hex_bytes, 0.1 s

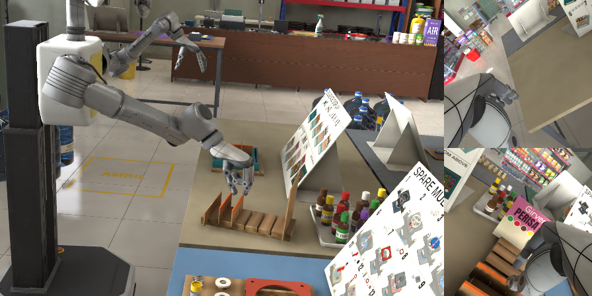R 91 556 1294, 12 99 -3, 95 -13 -27, 4, tips 16 36 135, 17 65 136, 7 47 80, -11 43 71. L -117 408 2308, 0 100 0, -100 0 -5, 104, tips 9 10 133, 25 -112 135, 7 -113 135, -11 -113 131. Base. Camera 655, 2 32 95, 100 -7 0

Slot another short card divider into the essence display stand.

800800800800800800F59800800800800800800800800800800800800800800800800800800000800800800800800800800800800800800800800800800
